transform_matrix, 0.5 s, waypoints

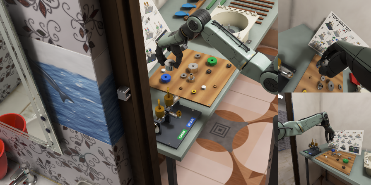R 341 496 142, 1 0 -100, 41 91 1, 37, tips 20 29 149, 30 85 150, 8 85 150, -13 51 68. Camera -1084 283 1347, 71 18 -68, 15 -98 -10
matrix: -0.910 0.415 0.007 0.341 0.415 0.910 0.004 0.496 -0.005 0.006 -1.000 0.142; gripper: 0.037; thumb: 0.020 0.029 0.149; index: 0.030 0.085 0.150; middle: 0.008 0.085 0.150; ring: -0.013 0.051 0.068

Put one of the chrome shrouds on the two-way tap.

matrix: -0.915 0.403 -0.001 0.225 0.403 0.915 -0.001 0.491 0.001 -0.002 -1.000 0.190; gripper: 0.022; thumb: 0.021 0.041 0.146; index: 0.030 0.079 0.149; middle: 0.008 0.078 0.148; ring: -0.013 0.051 0.067
